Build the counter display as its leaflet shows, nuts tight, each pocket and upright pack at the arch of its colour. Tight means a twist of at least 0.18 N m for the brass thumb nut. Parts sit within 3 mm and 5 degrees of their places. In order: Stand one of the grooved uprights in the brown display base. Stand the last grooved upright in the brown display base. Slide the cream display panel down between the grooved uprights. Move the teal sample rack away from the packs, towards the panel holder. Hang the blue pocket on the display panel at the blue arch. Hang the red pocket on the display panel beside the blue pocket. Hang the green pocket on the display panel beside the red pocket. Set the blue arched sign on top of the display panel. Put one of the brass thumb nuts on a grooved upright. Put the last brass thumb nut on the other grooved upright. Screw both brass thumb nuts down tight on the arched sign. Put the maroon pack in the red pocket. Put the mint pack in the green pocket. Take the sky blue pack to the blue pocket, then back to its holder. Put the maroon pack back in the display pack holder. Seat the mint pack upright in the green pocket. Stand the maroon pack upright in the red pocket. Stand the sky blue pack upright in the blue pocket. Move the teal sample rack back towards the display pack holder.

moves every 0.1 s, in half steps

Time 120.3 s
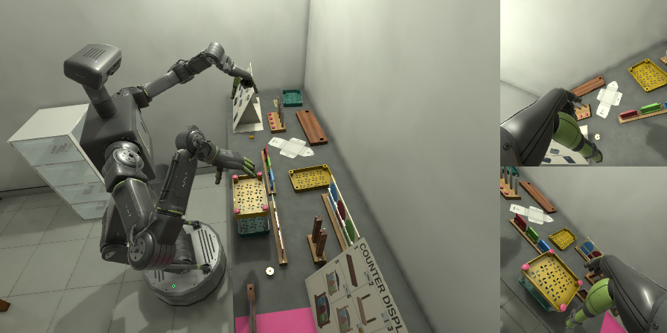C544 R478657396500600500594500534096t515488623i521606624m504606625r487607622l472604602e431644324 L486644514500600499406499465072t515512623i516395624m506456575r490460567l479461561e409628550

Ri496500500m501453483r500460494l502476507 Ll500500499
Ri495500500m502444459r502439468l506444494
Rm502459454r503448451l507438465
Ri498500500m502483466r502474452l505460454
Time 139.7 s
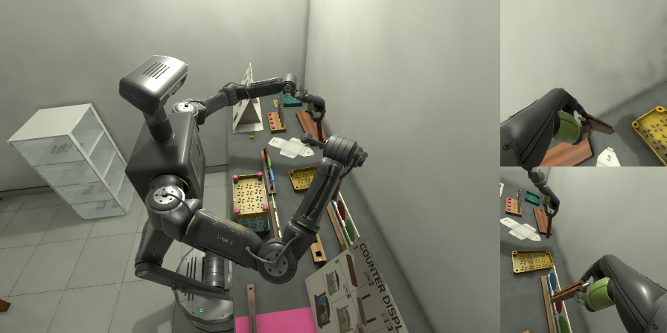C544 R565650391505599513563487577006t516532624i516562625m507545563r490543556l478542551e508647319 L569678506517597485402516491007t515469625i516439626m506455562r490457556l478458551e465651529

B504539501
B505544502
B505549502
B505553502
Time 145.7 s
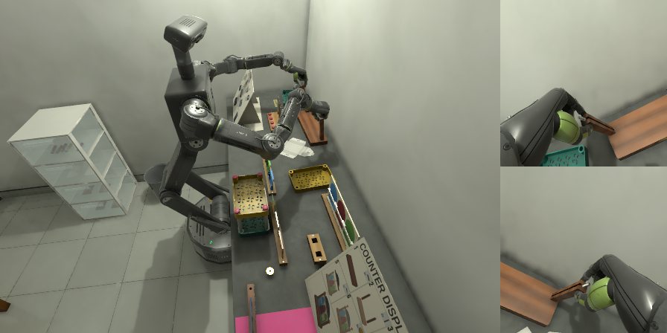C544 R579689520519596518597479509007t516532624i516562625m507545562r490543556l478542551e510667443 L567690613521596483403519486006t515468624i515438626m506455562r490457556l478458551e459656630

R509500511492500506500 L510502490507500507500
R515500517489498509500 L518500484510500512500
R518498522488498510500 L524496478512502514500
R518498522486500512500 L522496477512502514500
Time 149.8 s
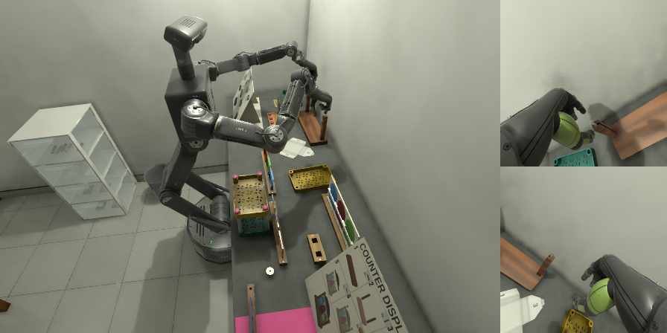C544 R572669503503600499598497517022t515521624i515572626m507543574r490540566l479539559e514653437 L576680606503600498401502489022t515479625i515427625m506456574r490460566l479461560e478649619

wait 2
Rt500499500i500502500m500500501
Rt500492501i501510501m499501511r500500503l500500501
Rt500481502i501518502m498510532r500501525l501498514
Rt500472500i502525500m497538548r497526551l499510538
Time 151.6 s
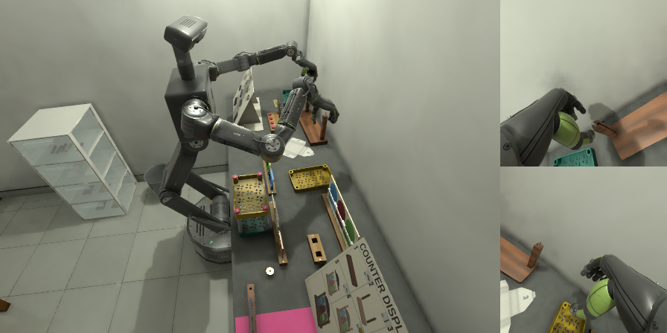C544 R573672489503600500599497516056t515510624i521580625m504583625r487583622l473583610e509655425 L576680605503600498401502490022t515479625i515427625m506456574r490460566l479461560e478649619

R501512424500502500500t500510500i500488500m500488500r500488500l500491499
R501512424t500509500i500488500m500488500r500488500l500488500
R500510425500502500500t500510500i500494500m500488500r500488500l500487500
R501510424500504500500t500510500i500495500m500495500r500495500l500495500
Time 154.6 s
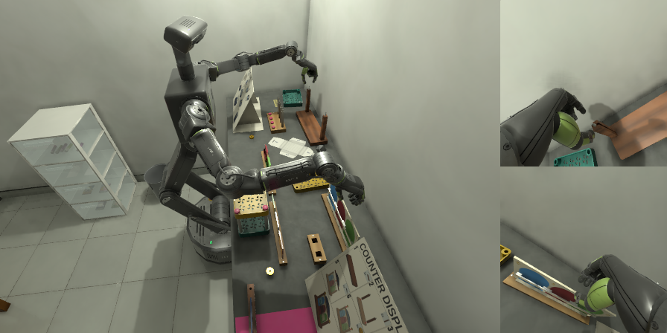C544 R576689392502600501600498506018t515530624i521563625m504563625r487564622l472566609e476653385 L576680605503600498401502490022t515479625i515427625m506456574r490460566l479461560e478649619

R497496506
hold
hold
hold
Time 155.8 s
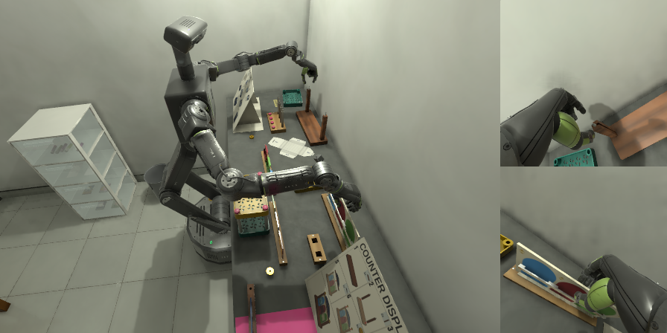C544 R576701393502600500600498509018t515530624i521563625m504563625r487564622l472566609e475657386 L576680605503600498401502490022t515479625i515427625m506456574r490460566l479461560e478649619

R496522502
R497512503
R499504501
hold
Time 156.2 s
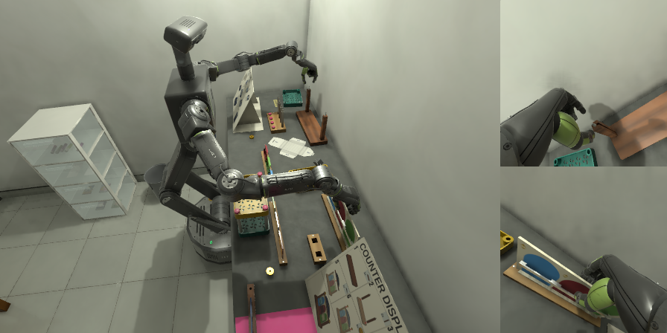C544 R576705393502600500600498509018t515530624i521563625m504563625r487564622l472566609e475658386 L576680605503600498401502490022t515479625i515427625m506456574r490460566l479461560e478649619

hold
Rt500505500i500495500m500495500r500494500l500495500
hold
Rt500505500i500495500m500494500r500494500l500495500
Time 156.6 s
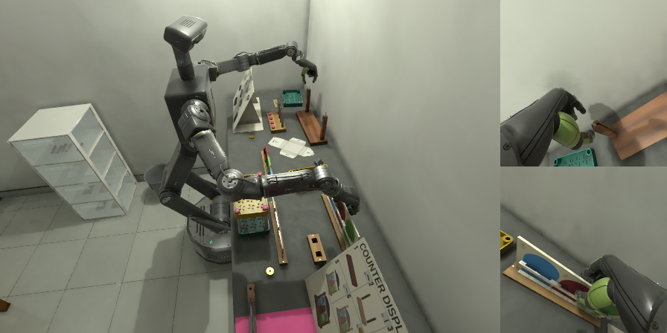C544 R576705393502600500600498509010t515534625i521559625m504559626r487559622l472562609e475658386 L576680605503600498401502489022t515479625i515427625m506456574r490460566l479461560e478649619

Rt500505500i500495500m500494500r500494500l500495500
Rt500505500i500495500m500494500r500494500l500495500
Rt500505500i500495500m500494500r500494500l500495500
Rt500501500i500494500m500499500l500495500
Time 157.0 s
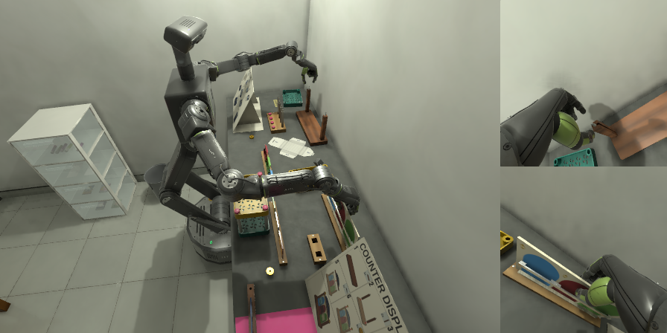C544 R576705393502600500600498509002t515537625i521554626m504554626r487553623l472556609e475658386 L576680605503600498401502489022t515479625i515427625m506456574r490460566l479461560e478649619

Rt500505498i500498499m500498499r500498499l500494500
R496498502t501511496i499497498m500497498r501497499
Rt501515495i499495497m500496498r501496498
Rr501497499
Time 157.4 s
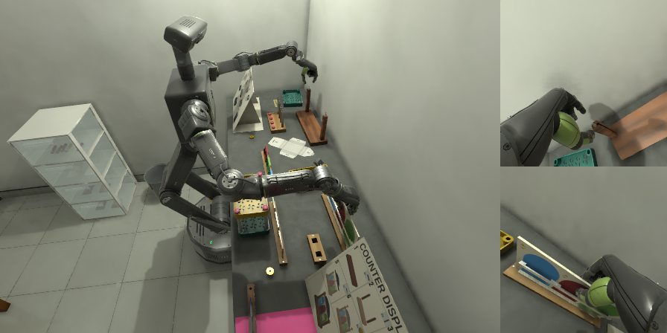C544 R576705393502600500600498509000t515538625i521553625m504553626r487553622l471552610e475658386 L576680605503600498401502490022t515479625i515427625m506456574r490460566l479461560e478649619

Rm500495498l501498499 L494496500
R497494500 L487492499e497490506
R497488500 L477488498
R496474502 L463478495501502501500
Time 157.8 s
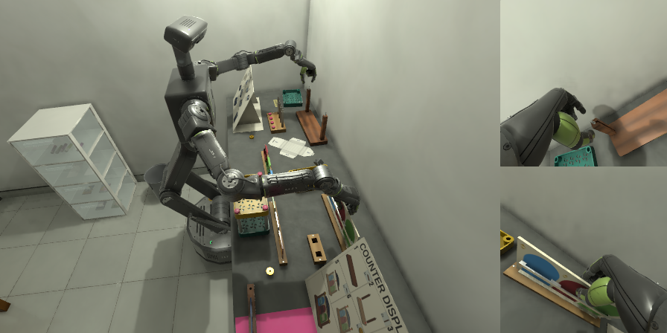C544 R575703393501600500600499509000t515538625i521553625m503553626r488553622l472552609e475657386 L572677604502600498401502490022t515479625i515427625m506456574r490460566l479461560e475648622

R496458502 L450470491501504501500
R493444507 L445464491500506500500
R486438520500498500500 L445468491
R475436535500496500500i500492497m501497498 L459478494500504503500
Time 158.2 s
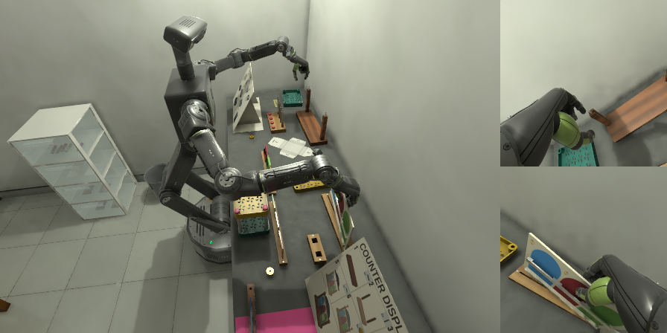C544 R573693396502600500600498510000t516539625i521555626m503552626r488551622l472550609e474655385 L562671602502600499400502493022t515479625i515427625m506456574r490460566l479461560e469646626

R466436548500494500500 L473486496
R459436558500494500500 L487490499
R453436563500492500500e487474488
R452438565499492501500e488472489
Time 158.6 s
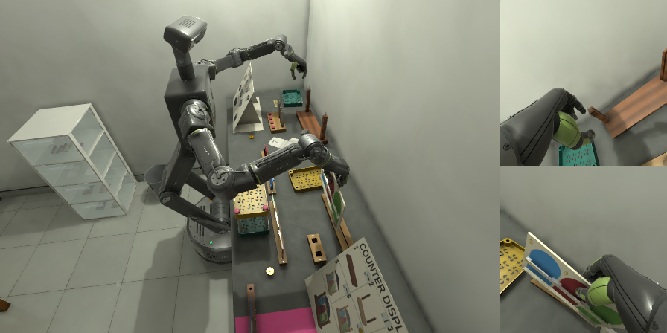C544 R565680408502600499599498515000t516539625i522554625m504553625r488551622l473550609e470650381 L560670602501600499400501494022t515479625i515427625m506456574r490460566l479461560e468646628

R452440562500492503500e494484494
R453442561501492501500e503490500
R459446555501494501500e503492500
R470458540500496500500 L497500500
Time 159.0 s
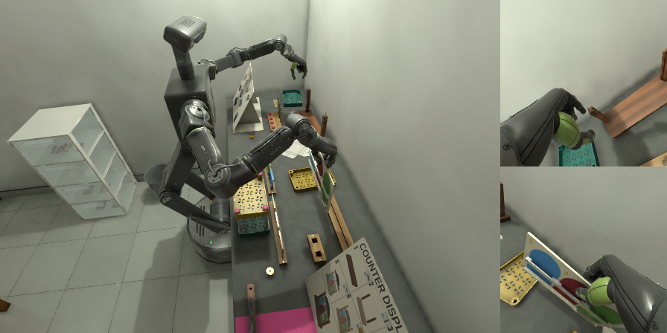C544 R556668421501600499598499520000t516539625i522554625m504553625r488551622l473550609e469646380 L560670602501600499400501494022t515479625i515427625m506456574r490460566l479461560e468646628

R479472527500496500500t499513495i499493497r500498499
R489486514
hold
hold
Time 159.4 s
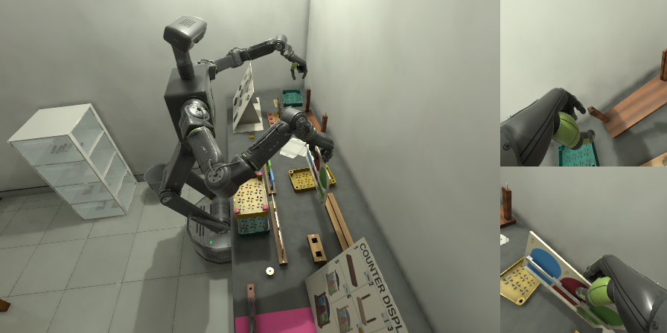C544 R554666423501600499598499521000t516539624i521555625m504553625r488550621l473550609e470646381 L560670602501600499400501494022t515479625i515427625m506456574r490460566l479461560e468646628

hold
hold
hold
L497496503
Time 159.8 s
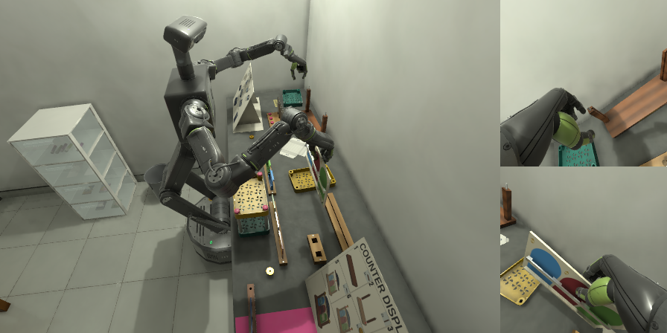C544 R554666423501600499598499521000t516539624i521555625m504553625r488550621l473550609e470646381 L560670602501600499400501494022t515479625i515427625m506456574r490460566l479461560e468646628

hold
hold
hold
B502500505
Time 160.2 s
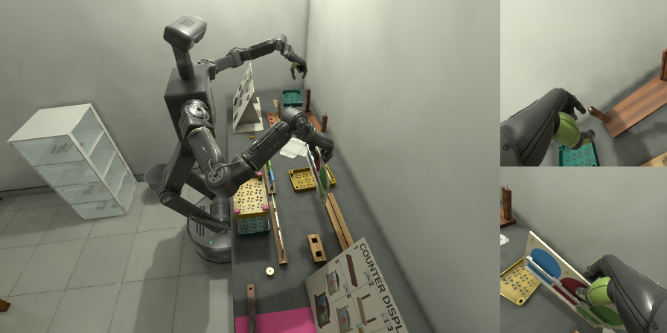C544 R554666423501600500598499521000t516539624i521555625m504553625r488550621l473550609e470646381 L560670602501600499400501494022t515479625i515427625m506456574r490460566l479461560e468646628

B506501518
B512503536
R502498504499500501500 B517505551
B520506558
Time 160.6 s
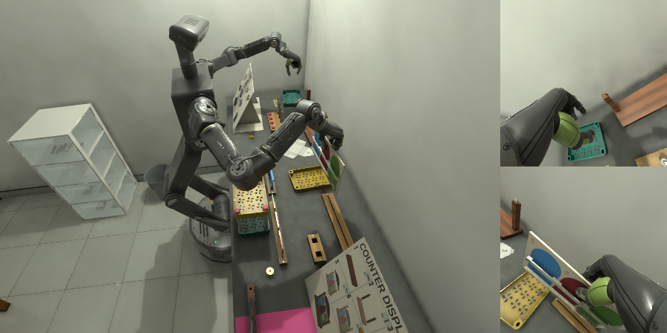C544 R568666441501600500595499533000t516539624i521555625m504553625r488550621l472550609e487646388 L553670620501600499402501482022t515479625i515427625m506456574r490460566l479461560e460646633

B520505556
B516504546
B510503530
L489492495
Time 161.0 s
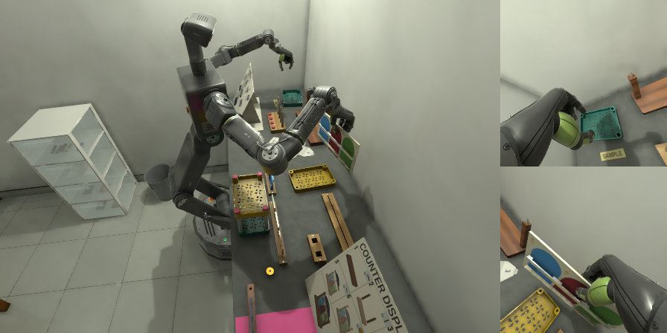C544 R582666463501600499590500544000t516539624i521555625m504553625r488550621l472550609e509645401 L544670639501600498405501470022t515479625i515427625m506456574r490460566l479461560e448646641

L491494495501500499500
hold
hold
Rt498512495m500497499r500498499 L503502503
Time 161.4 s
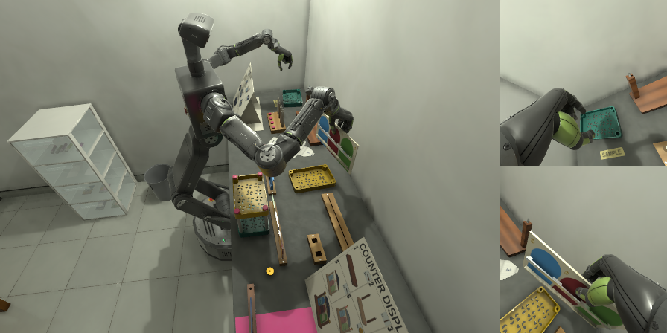C544 R580666462501600499590499543000t516539624i521555625m504553625r488550621l472550609e509646401 L544670637502600499404501471022t515479625i515427625m506456574r490460566l479461560e448646640

hold
hold
hold
hold
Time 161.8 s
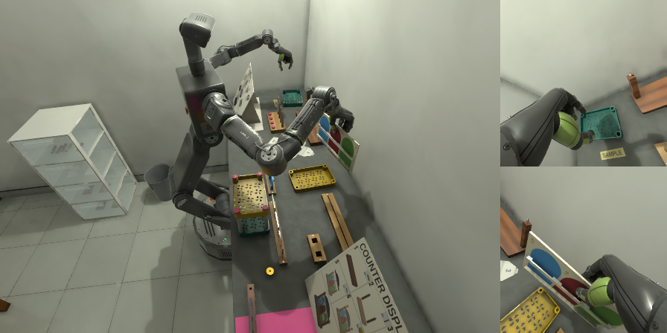C544 R581666462501600499590500543000t515539624i521554625m504553626r487550621l472550609e509646401 L544670637502600499404501470022t515479625i515427625m506456574r490460566l479461560e448646640

hold
hold
Le497484503
Le494468506
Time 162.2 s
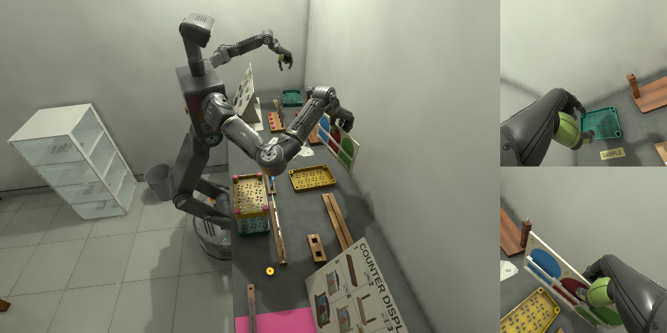C544 R581666462501600499590500543000t515539624i521554625m504553626r487550621l472550609e509646401 L544670637502600499404501470022t515479625i515427625m506456574r490460566l479461560e448644641

Le492464506
Le496464504
Le493464504
Re503504503 Le496464502
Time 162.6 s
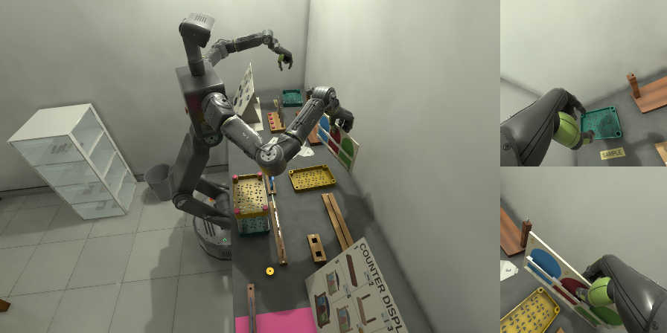C544 R581666462501600499590500543000t515539624i521554625m504553626r487550621l472550609e509646401 L544670637502600499404501471022t515479625i515427625m506456574r490460566l479461560e446636642

Le497464500
Le494466500
Le499470499
hold
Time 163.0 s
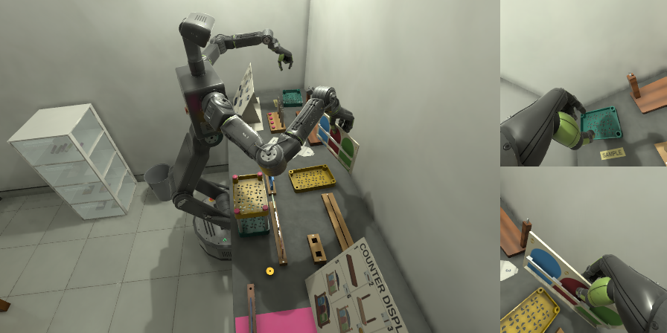C544 R581666462501600499590500543000t515539624i521554625m504553626r487550621l472550609e509646401 L544670637502600499404501470022t515479625i515427625m506456574r490460566l479461560e444629642

hold
hold
hold
R498494514 L501500499501504499500
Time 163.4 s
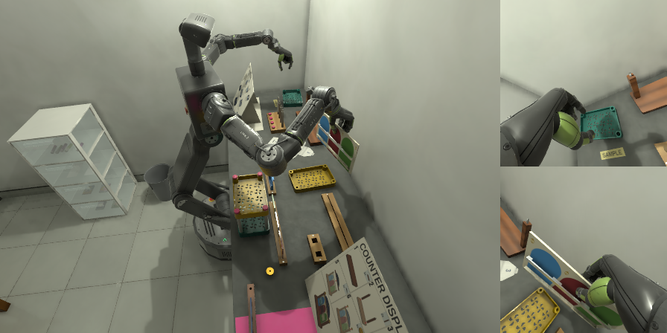C544 R581666462501600499590500543000t515539624i521554625m504553626r487550621l472550609e509646401 L544670637502600499404501471022t515479625i515427625m506456574r490460566l479461560e444629642

R497490533500502500500 L507500496500512497500
R497484558500506500500 L518502492500520494500
R498478581500508500500 L525506491500528492500
R498474595500508500500 L528508488498532490500
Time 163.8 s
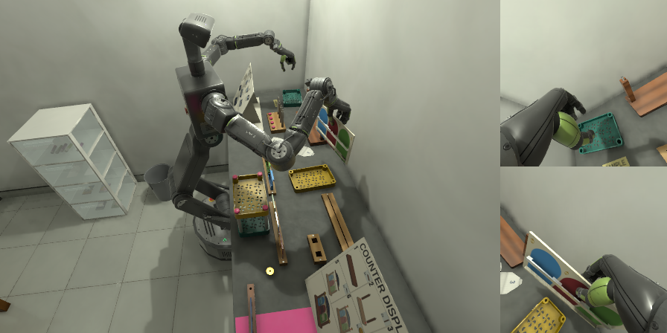C544 R581662479500600500592500539000t515539624i521554625m504553626r487550621l472550609e521649413 L550672635507600498401507491022t515479625i515427625m506456574r490460566l479461560e447631641

R498474600499508499500 L529508487498534487500
R497474602499508499500 L531508485498536487500
R495472601500510500500 L531506485500536489500
R497474599500510500500 L531506482500536489500
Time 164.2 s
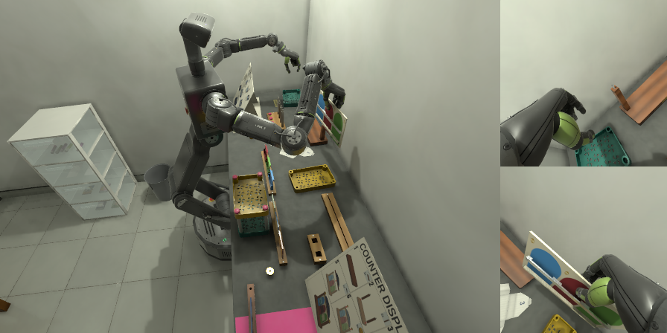C544 R581658499500600499594500533000t515539624i521554625m504552626r487550621l472550609e531649428 L557673632514599495402514514022t515479625i515427625m506456574r490460566l479461560e451634640

R498474600501508499500e540478591 L531506482500536489500
R497474599501508499500 L531506485500536489500
R498474598500508500500 L531506485500536489500
R497476599500508500500 L529506484500534489500
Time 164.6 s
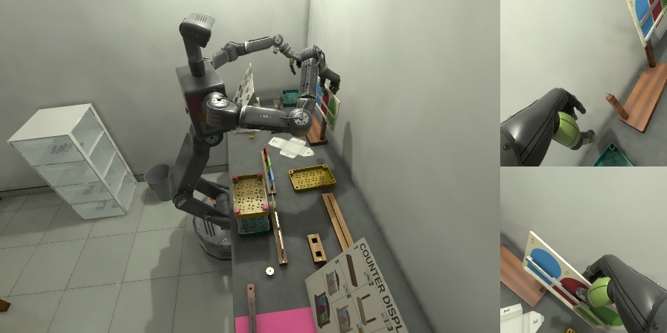C544 R581653521500600499596500527000t515539624i521554625m504552626r487550621l472550609e538644449 L564675629519598489411522539022t515479625i515427625m506456574r490460566l479461560e459639636

R498474598500510500500 L527506487500530492500
R498474598501510499500 L518504490501522493500
R497476599501508499500 L511502491500514494500
R495484598501508499500e493466598 L503498494500508497500
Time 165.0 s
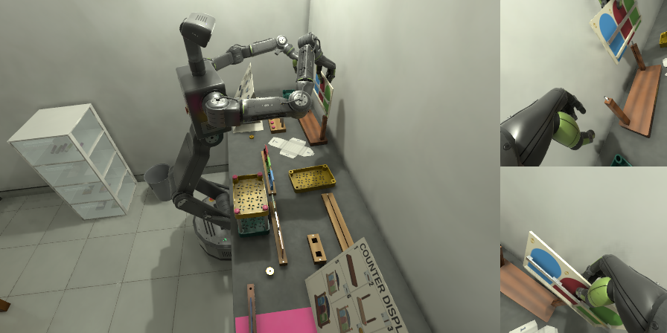C544 R581648544500600499598500520000t515539624i521554625m504552626r487550621l472550609e540638471 L569677627522597486419526552022t515479625i515427625m506456574r490460566l479461560e467642631

R495494595501508499500e484456587 L498496496e511500491
R498508589500508497500e481466581 Le506492497
R499516576501508499500e476486577
R499518557500506500500e476498560
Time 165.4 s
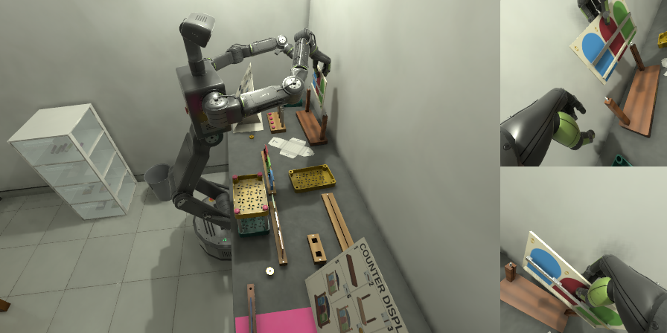C544 R581651563500600499599500514000t515539624i521554625m504552626r487550621l472550609e535631489 L569677627522597486419526552022t515479625i515427625m506456574r490460566l479461560e468641631

R499512535e483496541
R499506513501502499500
hold
R498498496t498512496m500497498r501497499
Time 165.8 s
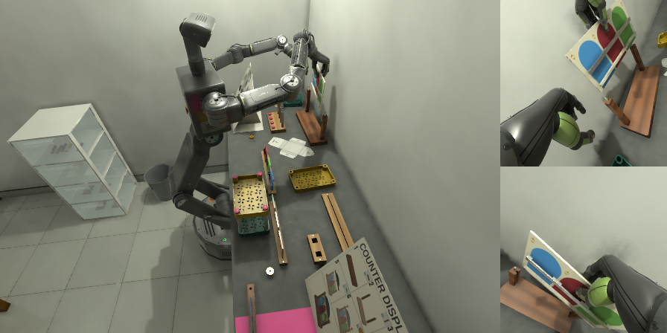C544 R581653566501600499599500513000t515539624i521554625m504553626r487550621l472550609e534631494 L569677627522597486419526553022t515479625i515427625m506456574r490460566l479461560e468641631

hold
hold
hold
hold
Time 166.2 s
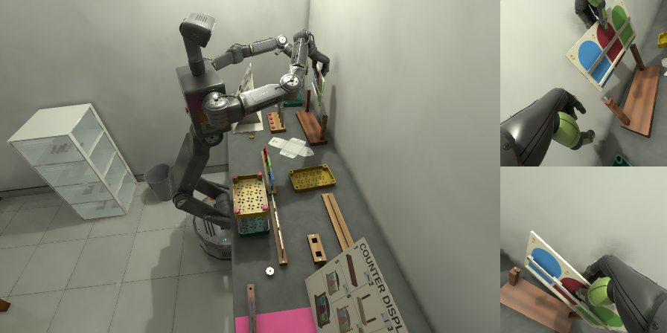C544 R581653566501600499599499513000t515539624i521554625m504552625r488549621l472550609e533631494 L569677627522597486419526552022t515479625i515427625m506456574r490460566l479461560e468641631

R498498493 L497496494
R498498490 L498496493
hold
hold
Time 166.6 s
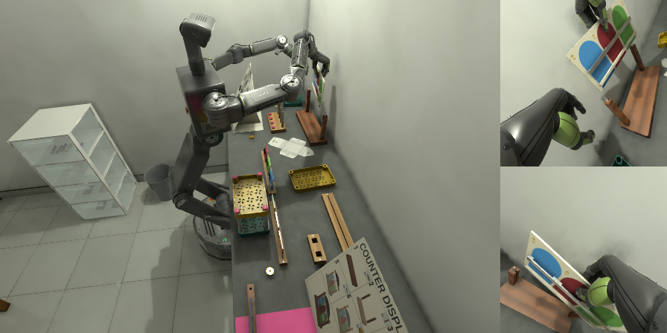C544 R581653566501600499599499513000t515539624i521554625m504552625r488549621l472550609e534631494 L569677627522597486419526552022t515479625i515427625m506456574r490460566l479461560e468641631

hold
R499498499500496500500
R499498499503492500500
R499500499503490500500
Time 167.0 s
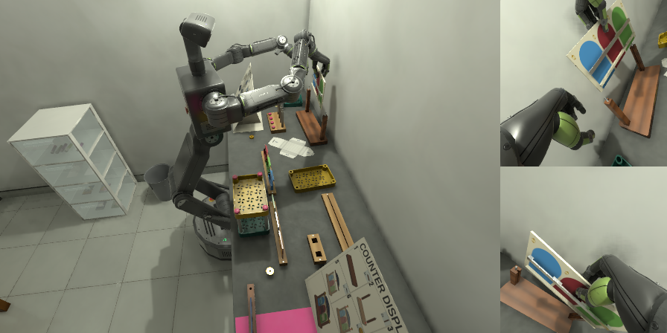C544 R581653566501600500599499516000t515539624i521554625m504552625r488549621l472550609e534632493 L569677627522597486419526552022t515479625i515427625m506456574r490460566l479461560e468641631

R499500499504488498500
R500500500504486498500
R500502500503486497500
R499506499501488499500
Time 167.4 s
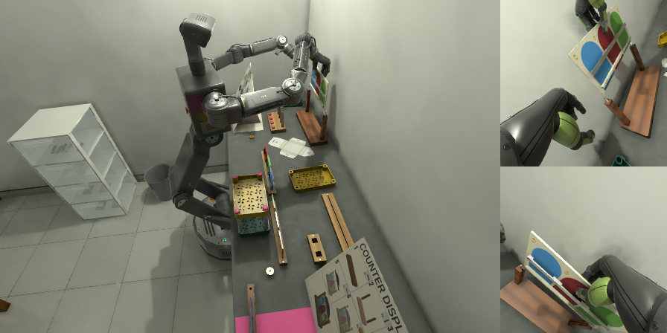C544 R582654567502600502596497526000t515539624i521554625m504552625r488549621l472550609e535634490 L569677627522597486419526552022t515479625i515427625m506456574r490460566l479461560e468641631

R499512499503492500500
R499516499
R498520496500500500500
R498516496
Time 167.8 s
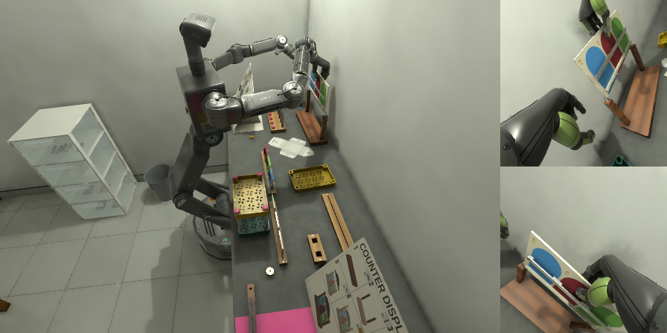C544 R582659567502600502596498529000t515539624i521554625m504552625r488549621l472550609e536637489 L569677627522597486419526552022t515479625i515427625m506456574r490460566l479461560e468641631

R498510496
hold
R497500497
hold
